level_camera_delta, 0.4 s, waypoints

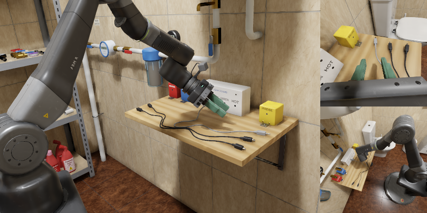R 184 372 865, 73 61 -30, -42 7 -90, 36. Base. Camera 445, -3 37 93, 100 8 0

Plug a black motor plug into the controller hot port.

R518509453492543501500 B500500500
